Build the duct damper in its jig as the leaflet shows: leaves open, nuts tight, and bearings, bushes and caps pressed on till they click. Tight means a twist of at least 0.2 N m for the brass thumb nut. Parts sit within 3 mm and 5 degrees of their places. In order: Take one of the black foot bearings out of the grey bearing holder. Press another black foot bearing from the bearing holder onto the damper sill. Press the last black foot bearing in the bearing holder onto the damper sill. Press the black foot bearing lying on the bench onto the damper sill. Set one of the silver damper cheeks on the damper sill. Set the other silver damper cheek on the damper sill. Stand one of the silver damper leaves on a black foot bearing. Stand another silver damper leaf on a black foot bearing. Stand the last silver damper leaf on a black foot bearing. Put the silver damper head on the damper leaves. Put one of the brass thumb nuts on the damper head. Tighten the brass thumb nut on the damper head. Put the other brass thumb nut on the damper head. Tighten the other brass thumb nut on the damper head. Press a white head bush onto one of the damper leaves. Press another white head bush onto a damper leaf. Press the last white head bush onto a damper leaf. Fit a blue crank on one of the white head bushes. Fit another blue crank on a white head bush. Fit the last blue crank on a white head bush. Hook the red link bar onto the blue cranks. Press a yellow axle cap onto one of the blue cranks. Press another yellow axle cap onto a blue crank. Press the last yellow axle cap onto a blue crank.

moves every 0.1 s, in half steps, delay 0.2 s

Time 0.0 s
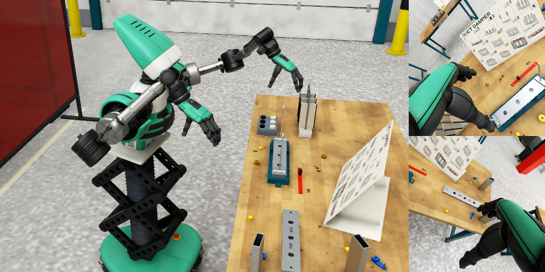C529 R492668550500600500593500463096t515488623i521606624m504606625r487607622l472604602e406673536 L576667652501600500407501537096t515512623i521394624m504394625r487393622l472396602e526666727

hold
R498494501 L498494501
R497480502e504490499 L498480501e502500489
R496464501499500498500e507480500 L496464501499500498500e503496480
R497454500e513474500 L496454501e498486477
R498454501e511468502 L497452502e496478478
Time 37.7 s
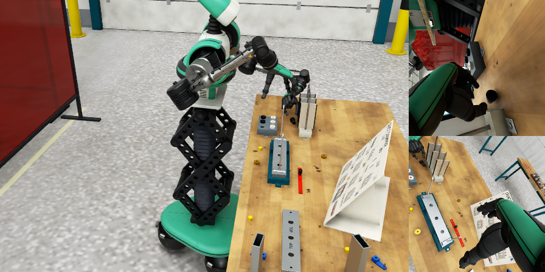C529 R563657614500600500590500544096t515488623i521606624m504606625r487607622l472604602e475657608 L607743746513569428598500518020t515477624i515428625m506456574r490460565l479461559e554704821

L500508493
L501510494t500501500
L500512497500502500500
L500510500
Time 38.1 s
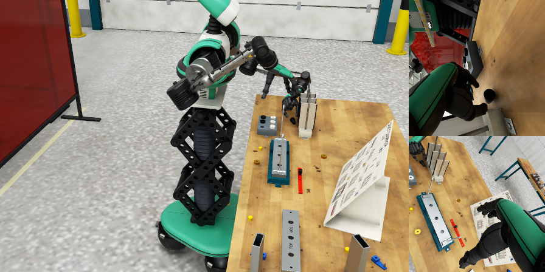C529 R563657614500600500590500544096t515488623i521606624m504606625r487607622l472604602e475657608 L608745745511569428599500515023t515479625i515427626m506456574r490460566l479461560e555704819

L500510500
L500510500t500501500
L500510500
L500510500
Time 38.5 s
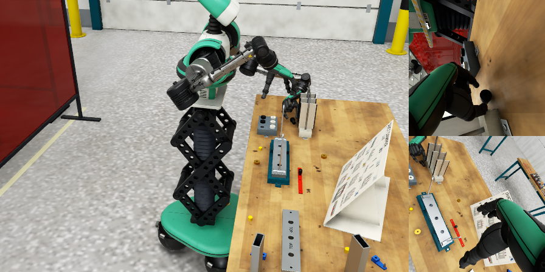C529 R563657614500600500590500544096t515488623i521606624m504606625r487607622l472604602e475657608 L608747744511569428599500514022t515479624i515427626m506456574r490460566l479461560e555705818

L500508500
L500506500
L500504500t500496500i500506500
L503502500t500495500
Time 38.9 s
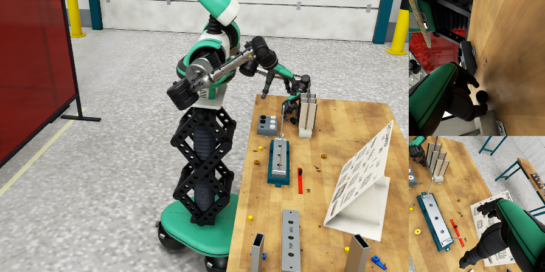C529 R563657614500600500590500544096t515488623i521606624m504606625r487607622l472604602e475657608 L608749745511569428599500515022t515479624i515427626m506456574r490460566l479461560e555705817

Lt500495500i500506500
L503500500t500495500i500506500
L503500500t500496500i500506500
Lt500495500i500507500
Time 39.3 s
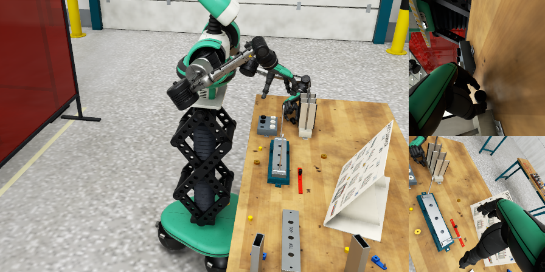C529 R563657614500600500590500544096t515488623i521606624m504606625r487607622l472604602e475657608 L608749745511569428599500515013t515473625i515434626m506456574r490460566l479461560e555705817

Lt500497499i500505498m500500499l500500499
L501500502t500492498i501509497m500500497r500500498l500500498
Lt501488496i502512496r500500497l501500497
Li502511497m500500497r500500497
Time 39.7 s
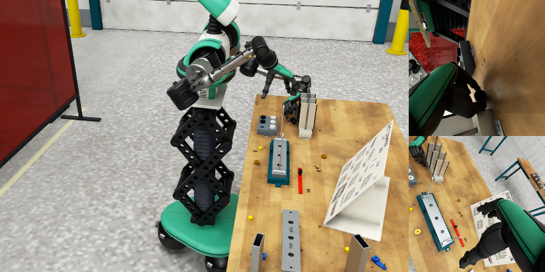C529 R563657614500600500590500544096t515488623i521606624m504606625r487607622l472604602e475657608 L608749745511569428599500515012t515473625i515437626m506456574r490460566l478461560e556705817

Lt501487497i502512497m500500497r500500497l501499497
Lm500500497r500500497
Lm500500497r500500497l500500498
Lm500500497r500500497l500500498
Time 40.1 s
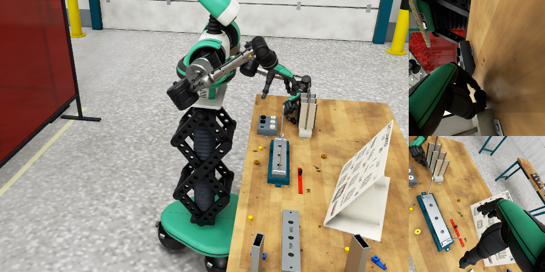C529 R563657614500600500590500544096t515488623i521606624m504606625r487607622l472604602e475657608 L608749745511569428599500515011t515472624i515437626m507456570r490460562l479460556e556705817

hold
L499498498m500500497r500499497l500499498
L497494500
L493490500m500500497l500499498
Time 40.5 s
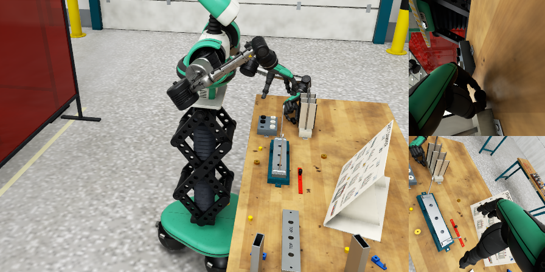C529 R563657614500600500590500544096t515488623i521606624m504606625r487607622l472604602e475657608 L608749745511569428599500515011t515472624i515437626m507456567r490460559l479460554e556705817

L490484503m500499498r499499499
L485480504
L482472503
L478468504r500498499
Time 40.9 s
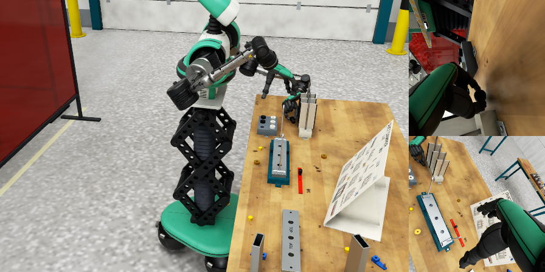C529 R563657614500600500590500544096t515488623i521606624m504606625r487607622l472604602e475657608 L607747745511569428599500515011t515472624i515437626m507455563r490458557l478459551e554705819

L475464504
L477466502
L482472503
L488482504
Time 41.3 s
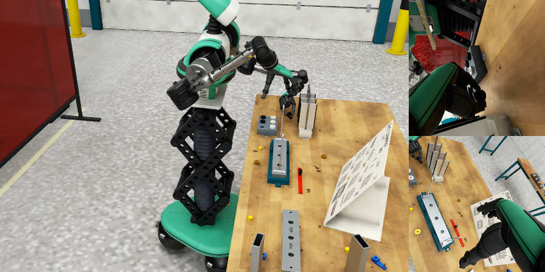C529 R563657614500600500590500544096t515488623i521606624m504606625r487607622l472604602e475657608 L601739746511569428599499515011t515472624i515437626m507455563r490457556l478459551e551704824

L494492502
hold
hold
L498498501504496502500
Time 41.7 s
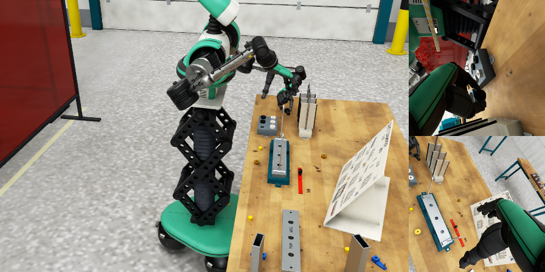C529 R563657614500600500590500544096t515488623i521606624m504606625r487607622l472604602e475657608 L600737746511569428599500515011t515472624i515437626m507455563r490457556l478459551e550703825

L495496504511492504500e500490513
L490496507522484506500
L487496512532476509500
L481494514541470514500
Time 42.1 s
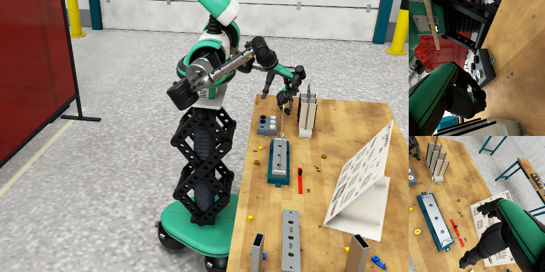C529 R563657614500600500590500544096t515488623i521606624m504606625r487607622l472604602e475657608 L599737747512573433598501519011t515472624i515437626m507455563r490457556l478459551e550702827

L479492516546466518500
L480492517548464521500
L480494517548462524500
L482496516546462528500
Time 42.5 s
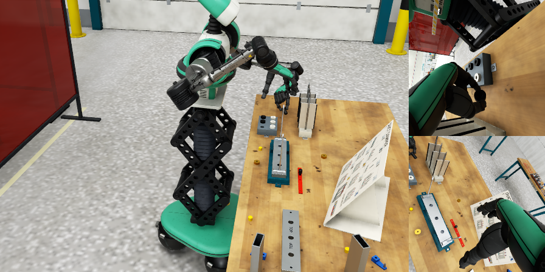C529 R563657614500600500590500544096t515488623i521606624m504606625r487607622l472604602e475657608 L595736752515593466589502545011t515472624i515437626m507455563r490457556l478459551e551698830

L483496518544462532500
L484496519542462536500
L484496519539462538500
L487498520536462541500
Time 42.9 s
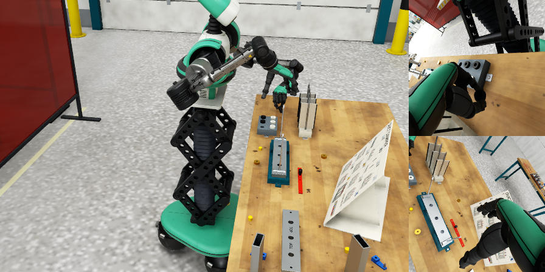C529 R563657614500600500590500544096t515488623i521606624m504606625r487607622l472604602e475657608 L591736756501600496575502566011t515472624i515437626m507455563r490457556l478459551e554697829

L487500520533464540500
L487506520530466540500
L489514518525468536500e504496499
L492520516519476528500e506490505
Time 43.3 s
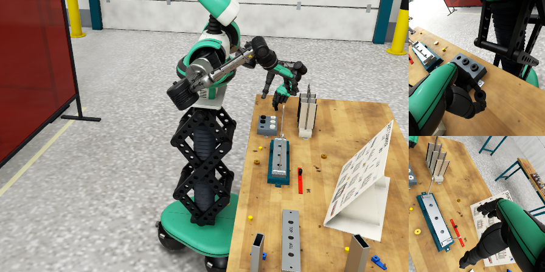C529 R563657614500600500590500544096t515488623i521606624m504606625r487607622l472604602e475657608 L587736761469594517553502585011t515472624i515437626m507455563r490457556l478459551e556697826

L494522512513482520500e504494505
L496522505506490511500
L497518502502496503500
L498510501
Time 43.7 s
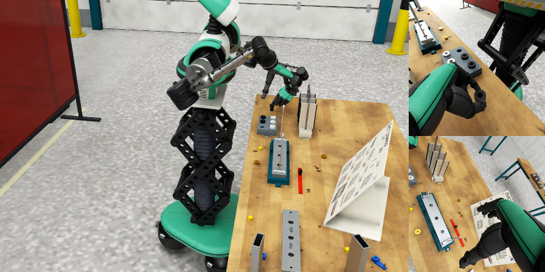C529 R563657614500600500590500544096t515488623i521606624m504606625r487607622l472604602e475657608 L584740764448583521538500593011t515472624i515437626m507455563r490457556l478459551e557696827

hold
L500500500500500500500
hold
hold
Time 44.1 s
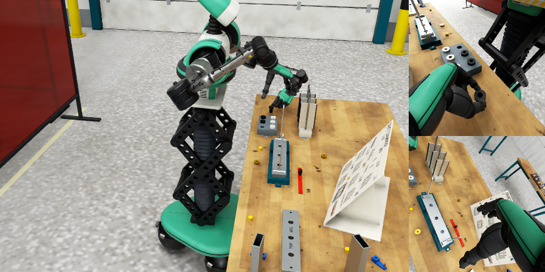C529 R563657614500600500590500544096t515488623i521606624m504606625r487607622l472604602e475657607 L584742764448583521537500593011t515472624i515437626m507455563r490457556l478459551e557697827

L500500500
L500502500
L500504500
L500506500
L500508500
L500508500
L500508500
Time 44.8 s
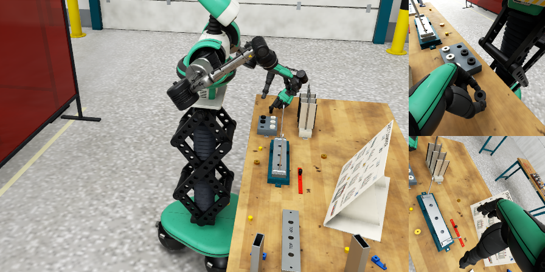C529 R563657614500600500590500544096t515488623i521606624m504606625r487607622l472604602e475657607 L584743764448583521537500593011t515472624i515437626m507455563r490457556l478459551e557697826

L500508500
L500506500
L500506500
L500508500
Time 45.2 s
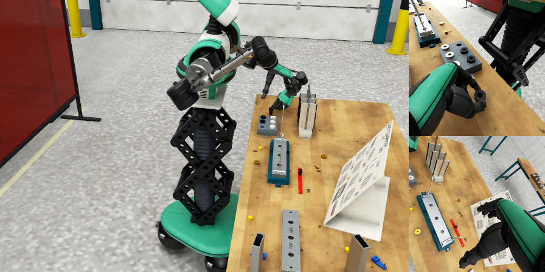C529 R563657614500600500590500544096t515488623i521606624m504606625r487607622l472604602e475657607 L584745764448583521537500593011t515472624i515437626m507455563r490457556l478459551e557698826

L500498500
hold
hold
hold
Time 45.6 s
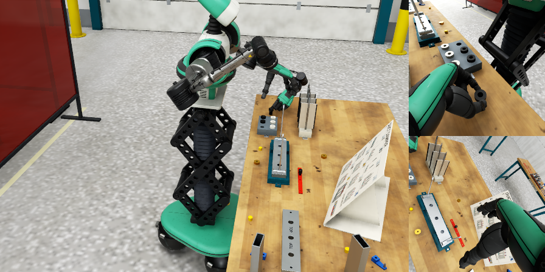C529 R563657614500600500590500544096t515488623i521606624m504606625r487607622l472604602e475657608 L584744764448583521537500593011t516472625i516437626m507455563r490457556l478459551e557698826

hold
hold
Lt500491498i501509498
Lt500498499i500503499
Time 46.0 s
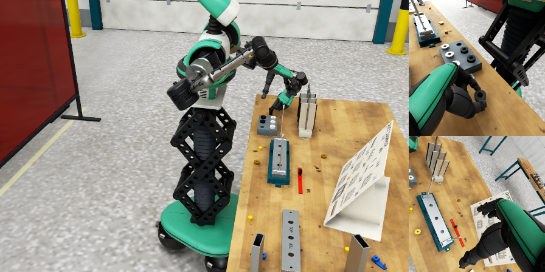C529 R563657614500600500590500544096t515488623i521606624m504606625r487607622l472604602e475657607 L584745764448583521537500593011t515472625i516437626m507455563r490457556l478459551e557698826

Lt500501500i500499500
Lt500501500i500499500
Lt500501500i500498500
Lt500502500i500498500
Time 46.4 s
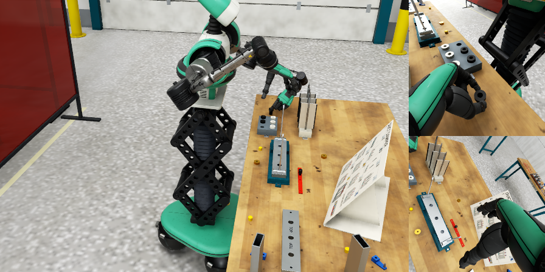C529 R563657614500600500590500544096t515488623i521606624m504606625r487607622l472604602e475657607 L584745764448583521537500593014t515474625i515435626m507455563r490457556l478459551e557698826

Lt500506500i500493500m500500502r500501502l500501502
Lt500504500m500502504r500502503
Lt500501500i500497499m500500506r500502506l501502505
Lm500500506r500500504l501501503
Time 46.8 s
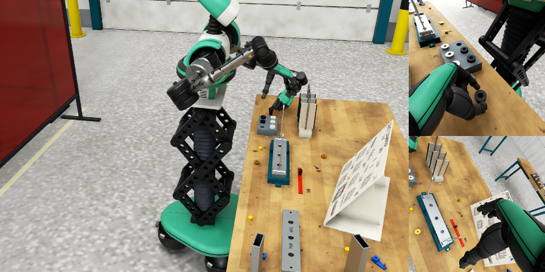C529 R563657614500600500590500544096t515488623i521606624m504606625r487607622l472604602e475657607 L584745764448583521537500593021t515478625i515429626m507456565r490458558l478459553e557698826

Lm499500506r500501503
Lm499501505r500500502l500500502
Lr500500502
Lr500500502
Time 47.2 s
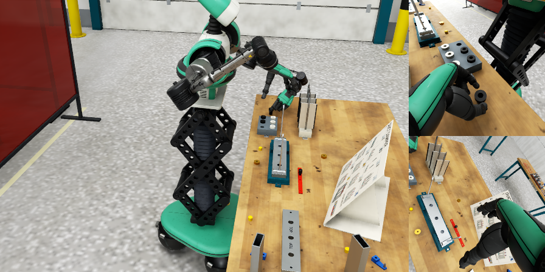C529 R563657614500600500590500544096t515488623i521606624m504606625r487607622l472604602e475657607 L584745764448583521537500593020t515477625i515429625m506456573r490459562l479461556e557698826

Lr500500502l500500502
hold
Lr500501501
Lr500501501
hold
L500498500
L500492500
L500486500
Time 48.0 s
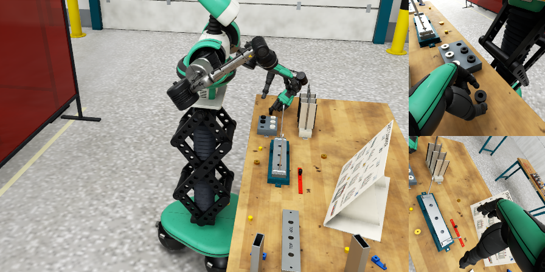C529 R563657614500600500590500544096t515488623i521606624m504606625r487607622l472604602e475657607 L584745764448583521537500593020t515477625i515429625m506457574r490460566l478461559e557698826

L501482502
L500484500
L500490500
hold
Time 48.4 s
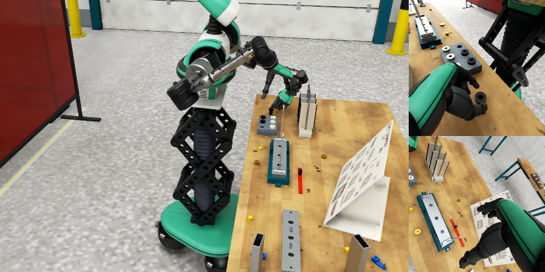C529 R563657614500600500590500544096t515488623i521606624m504606625r487607622l472604602e475657607 L584741764448583521537500593020t515477625i515429625m506457574r490460566l478461559e557697827

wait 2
Lt500501500i500498501m500500501
Lt500509501i501489502m500499513
Lt500522501i502481501m499484536
Lt500529499i506474499m498453547
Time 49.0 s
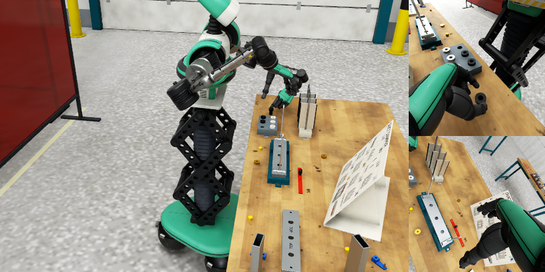C529 R563657614500600500590500544096t515488623i521606624m504606625r487607622l472604602e475657607 L584741764448583521537500593024t515480625i516424627m506457578r490460566l478461559e557697827

Lt500525497i506478497m500442534
Li506486497m502460511
Lm502479500
hold
